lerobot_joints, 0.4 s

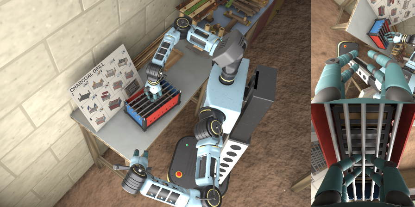R joints 97 22 -99 108 -86 81 113, 392 -13 913, 0 2 -100, -87 49 1, 7, tips 19 -11 130, 19 12 131, -19 12 131, -19 -12 130. L joints 123 109 -91 102 -51 112 -67, 301 433 1100, 13 -63 -77, 14 -75 64, 20, tips 19 18 131, 19 -18 131, -19 -18 131, -19 18 131. Torso joints 661. Base. Camera 142 840 2157, 15 -54 -83, -95 -31 3
{"right_j1.pos": 96.6, "right_j2.pos": 22.5, "right_j3.pos": -99.2, "right_j4.pos": 107.5, "right_j5.pos": -86.0, "right_j6.pos": 80.8, "right_j7.pos": 113.3, "right_grip.pos": 6, "right_thumb_x.pos": 18.8, "right_thumb_y.pos": -11.2, "right_thumb_z.pos": 130.0, "right_index_x.pos": 18.6, "right_index_y.pos": 12.1, "right_index_z.pos": 130.8, "right_middle_x.pos": -18.6, "right_middle_y.pos": 11.8, "right_middle_z.pos": 131.0, "right_ring_x.pos": -18.6, "right_ring_y.pos": -11.5, "right_ring_z.pos": 130.5, "left_j1.pos": 123.0, "left_j2.pos": 109.1, "left_j3.pos": -91.5, "left_j4.pos": 102.1, "left_j5.pos": -51.4, "left_j6.pos": 111.7, "left_j7.pos": -67.2, "left_grip.pos": 18, "left_thumb_x.pos": 18.6, "left_thumb_y.pos": 17.6, "left_thumb_z.pos": 131.4, "left_index_x.pos": 18.6, "left_index_y.pos": -18.3, "left_index_z.pos": 131.1, "left_middle_x.pos": -18.6, "left_middle_y.pos": -17.7, "left_middle_z.pos": 131.0, "left_ring_x.pos": -18.6, "left_ring_y.pos": 17.7, "left_ring_z.pos": 131.0, "t1.pos": 661.3, "forward.pos": 0.0, "left.pos": 0.0, "turn_left.pos": 0.0}

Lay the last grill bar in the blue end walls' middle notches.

{"right_j1.pos": 98.1, "right_j2.pos": 23.2, "right_j3.pos": -97.7, "right_j4.pos": 108.1, "right_j5.pos": -84.1, "right_j6.pos": 82.4, "right_j7.pos": 112.9, "right_grip.pos": 11, "right_thumb_x.pos": 18.8, "right_thumb_y.pos": -16.3, "right_thumb_z.pos": 130.0, "right_index_x.pos": 18.6, "right_index_y.pos": 16.9, "right_index_z.pos": 130.5, "right_middle_x.pos": -18.6, "right_middle_y.pos": 17.0, "right_middle_z.pos": 130.3, "right_ring_x.pos": -18.6, "right_ring_y.pos": -17.1, "right_ring_z.pos": 130.4, "left_j1.pos": 123.1, "left_j2.pos": 109.1, "left_j3.pos": -91.5, "left_j4.pos": 102.1, "left_j5.pos": -51.4, "left_j6.pos": 111.7, "left_j7.pos": -67.2, "left_grip.pos": 18, "left_thumb_x.pos": 18.6, "left_thumb_y.pos": 17.6, "left_thumb_z.pos": 131.4, "left_index_x.pos": 18.6, "left_index_y.pos": -18.4, "left_index_z.pos": 130.8, "left_middle_x.pos": -18.6, "left_middle_y.pos": -18.0, "left_middle_z.pos": 131.1, "left_ring_x.pos": -18.6, "left_ring_y.pos": 18.0, "left_ring_z.pos": 131.1, "t1.pos": 661.3, "forward.pos": 0.1, "left.pos": 0.1, "turn_left.pos": 0.0}
